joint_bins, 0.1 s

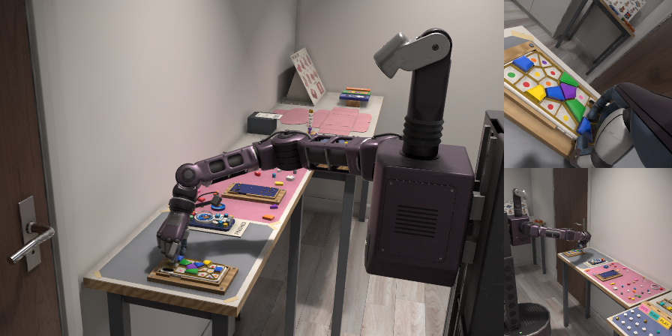R joints 81 33 -98 62 125 -59 -72, 565 -107 844, 0 0 -100, 4 100 0, 15, tips 14 20 90, 14 59 92, 6 36 61, -8 34 54, -18 33 49. Torso joints 627. Base. Camera 102 948 1500, 25 -91 -34, -96 -27 3

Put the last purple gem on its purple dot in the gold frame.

130 128 128 129 128 127 129 48 128 128 128 128 128 128 128 128 128 128 128 128 128 128 128 128 128 128 128
